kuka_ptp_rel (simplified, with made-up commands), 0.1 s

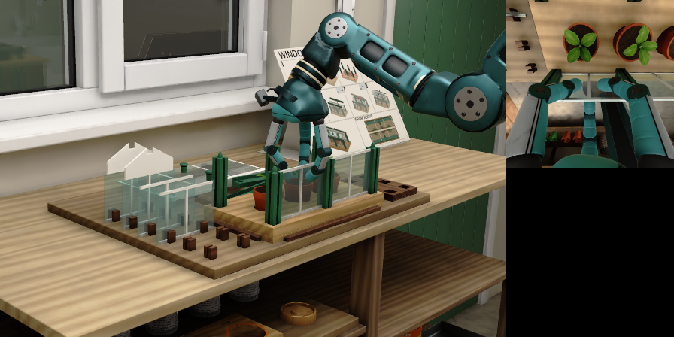R joints 32 26 89 30 -90 136, 506 -208 1024, -4 1 -100, -94 -33 3, 28, tips 0 -22 152, 19 11 152, -20 11 152. Torso joints 832. Base. Camera 534 1150 1380, 4 -97 -25, -100 -5 3

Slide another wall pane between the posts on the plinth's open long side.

PTP_REL {A1 0.01, A2 0.07, A3 0.31, A4 0.01, A5 -0.33, A6 0.18}
GRIP(28.7)
